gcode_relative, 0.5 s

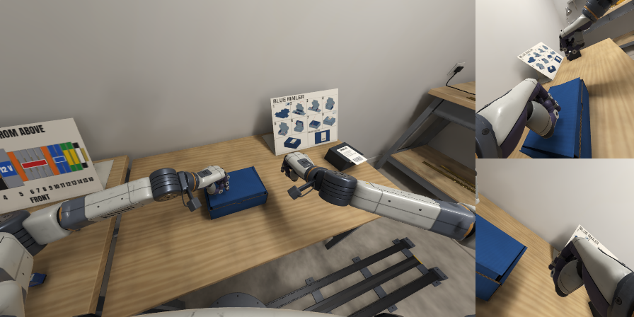R 527 -177 156, 43 14 -89, 84 29 45, 0, tips 21 44 81, 18 48 125, 6 44 75, -10 40 66, -22 39 60. L 465 42 126, 12 -37 -92, -67 66 -36, 0, tips 21 -44 80, 18 -48 124, 6 -44 74, -10 -40 66, -22 -39 60. Base. Head 0 45. Camera 131 0 615, 71 0 -71, 0 -100 0

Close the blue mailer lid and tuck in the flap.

T2 G91 G1 X-8.2 Y-31.8 Z-24.9 A0.5 B0.6 C2.0 S0.0
